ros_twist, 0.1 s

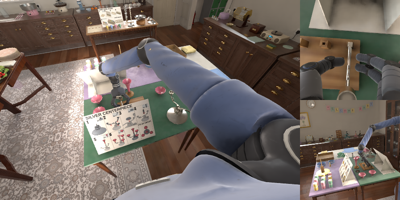R 814 -92 57, -45 4 -89, 7 100 0, 27, tips 0 -25 159, 15 24 160, -15 25 160. Base. Head -24 49. Camera 128 -61 891, 60 -25 -76, -41 -91 -1

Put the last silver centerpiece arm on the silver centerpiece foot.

twist: {linear: {x: -0.028, y: 0.006, z: -0.065}, angular: {x: 0.00, y: 0.00, z: 0.00}}
gripper: {position: 0.022}
thumb: {thumb_x: 0.000, thumb_y: 0.000, thumb_z: 0.000}
index: {index_x: 0.000, index_y: -0.011, index_z: 0.000}
middle: {middle_x: 0.000, middle_y: 0.000, middle_z: 0.000}
cmd_vel: {linear: {x: 0.000, y: 0.000}, angular: {z: 0.00}}
head: {pan: 0.00, tilt: 0.00}
